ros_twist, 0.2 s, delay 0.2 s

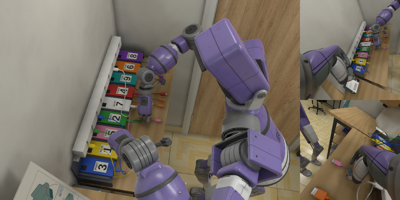R 386 -137 883, -10 -5 -99, 0 100 -5, 4, tips 18 33 107, 18 61 108, 6 44 75, -10 40 66. L 391 233 1264, 0 0 -100, -71 70 0, 5, tips 17 -32 106, 18 -62 108, 6 -43 74, -10 -41 66. Base. Camera 256 595 2078, 10 -57 -82, -98 -17 0

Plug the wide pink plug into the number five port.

right_twist: {linear: {x: -0.038, y: 0.002, z: -0.027}, angular: {x: -0.01, y: 0.06, z: 0.02}}
right_gripper: {position: 0.004}
right_thumb: {thumb_x: 0.000, thumb_y: 0.000, thumb_z: 0.000}
right_index: {index_x: 0.000, index_y: 0.000, index_z: 0.000}
right_middle: {middle_x: 0.000, middle_y: 0.000, middle_z: 0.000}
right_ring: {ring_x: 0.000, ring_y: 0.000, ring_z: 0.000}
left_twist: {linear: {x: 0.000, y: 0.000, z: 0.000}, angular: {x: 0.00, y: 0.00, z: 0.00}}
left_gripper: {position: 0.005}
left_thumb: {thumb_x: 0.000, thumb_y: 0.000, thumb_z: 0.000}
left_index: {index_x: 0.000, index_y: 0.000, index_z: 0.000}
left_middle: {middle_x: 0.000, middle_y: 0.000, middle_z: 0.000}
left_ring: {ring_x: 0.000, ring_y: 0.000, ring_z: 0.000}
cmd_vel: {linear: {x: 0.000, y: 0.000}, angular: {z: 0.00}}
